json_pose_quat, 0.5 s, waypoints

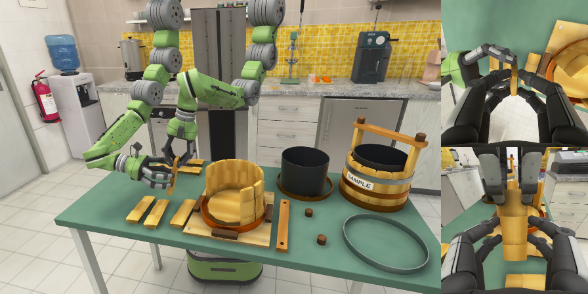R 469 -136 933, 0 96 -26, 100 0 0, 44, tips 18 -31 146, 18 29 146, -18 29 147, -18 -30 147. L 468 -111 988, 1 -27 -96, 1 96 -27, 7, tips 19 11 146, 18 -12 146, -18 -12 147, -18 11 147. Base. Camera 1169 96 1370, -90 -8 -43, -7 100 -4
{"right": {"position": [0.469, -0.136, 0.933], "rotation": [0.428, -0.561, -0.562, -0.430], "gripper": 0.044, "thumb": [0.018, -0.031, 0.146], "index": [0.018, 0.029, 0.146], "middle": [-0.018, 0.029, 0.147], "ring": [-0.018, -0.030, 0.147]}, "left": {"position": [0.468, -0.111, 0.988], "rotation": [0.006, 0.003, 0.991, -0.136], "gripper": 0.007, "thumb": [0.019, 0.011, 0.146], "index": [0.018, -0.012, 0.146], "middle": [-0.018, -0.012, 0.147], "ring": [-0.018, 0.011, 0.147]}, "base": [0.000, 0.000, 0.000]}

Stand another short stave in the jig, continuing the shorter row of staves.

{"right": {"position": [0.469, -0.158, 0.939], "rotation": [0.427, -0.561, -0.563, -0.431], "gripper": 0.049, "thumb": [0.018, -0.032, 0.147], "index": [0.018, 0.032, 0.146], "middle": [-0.018, 0.032, 0.147], "ring": [-0.018, -0.031, 0.147]}, "left": {"position": [0.469, -0.095, 0.989], "gripper": 0.000, "thumb": [0.019, 0.002, 0.143], "index": [0.018, 0.001, 0.141], "middle": [-0.018, 0.003, 0.141], "ring": [-0.018, -0.004, 0.140]}}
